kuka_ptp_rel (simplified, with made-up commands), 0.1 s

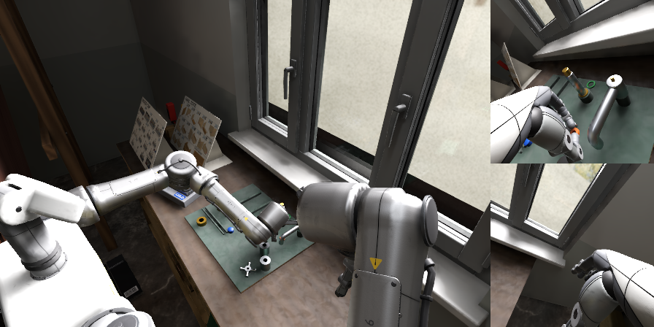R joints 87 109 -47 102 -89 98 -136, 454 -482 1223, 0 1 -100, 88 -48 0, 104, tips 9 -10 133, 25 112 135, 7 113 135, -11 113 131. L joints 92 13 -92 82 69 -99 141, 665 -70 835, 0 0 -100, -62 -79 0, 1, tips 18 -38 123, 19 -64 125, 7 -48 74, -11 -44 66. Torso joints 623. Base. Camera 101 -566 1690, 55 61 -57, 71 -70 -5

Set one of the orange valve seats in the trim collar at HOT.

L: PTP_REL {A1 -0.28, A2 3.41, A3 0.19, A4 4.57, A5 -0.57, A6 -0.33, A7 0.21}
L: GRIP(0.0)
